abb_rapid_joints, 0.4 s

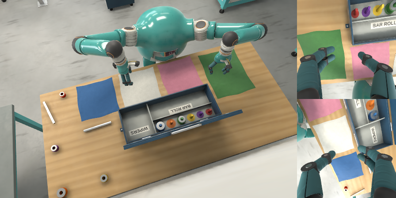R joints 151 88 -77 101 -52 108 -118, 420 -246 300, 3 16 -99, 99 -11 2, 55, tips 0 -37 145, 12 36 146, -12 36 146. L joints 123 95 -51 125 -65 106 -25, 400 268 214, 19 1 -98, 0 -100 -1, 58, tips 0 38 145, 12 -37 147, -12 -37 147. Torso joints 344. Base. Camera 931 -187 1180, -39 3 -92, 12 99 -2
T_ROB_R: MoveAbsJ [150.9,88.3,-77.1,101.5,-51.7,108.5,-117.5], vmax, fine, tool0;
T_ROB_R: g_MoveTo 55.1;
T_ROB_R: Set_thumb [0.0,-36.6,145.4];
T_ROB_R: Set_index [11.5,35.5,146.4];
T_ROB_R: Set_middle [-11.5,35.5,146.4];
T_ROB_L: MoveAbsJ [123.1,94.6,-50.8,124.7,-65.1,106.3,-25.4], vmax, fine, tool0;
T_ROB_L: g_MoveTo 57.6;
T_ROB_L: Set_thumb [0.0,37.9,145.2];
T_ROB_L: Set_index [11.5,-36.9,146.5];
T_ROB_L: Set_middle [-11.5,-36.7,146.7];
Set_torso [343.7];
Set_base [0.0,0.0,0.0];

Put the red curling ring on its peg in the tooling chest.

T_ROB_R: MoveAbsJ [149.5,95.6,-77.6,104.0,-55.4,107.2,-107.3], vmax, fine, tool0;
T_ROB_R: g_MoveTo 55.7;
T_ROB_R: Set_thumb [0.0,-36.9,145.4];
T_ROB_R: Set_index [11.5,35.9,146.4];
T_ROB_R: Set_middle [-11.5,35.9,146.4];
T_ROB_L: MoveAbsJ [123.2,94.6,-50.8,124.7,-65.1,106.3,-25.3], vmax, fine, tool0;
T_ROB_L: g_MoveTo 57.3;
T_ROB_L: Set_thumb [0.0,37.6,145.1];
T_ROB_L: Set_index [11.5,-36.5,146.5];
T_ROB_L: Set_middle [-11.5,-36.2,146.7];
Set_base [0.0,-0.1,0.0];
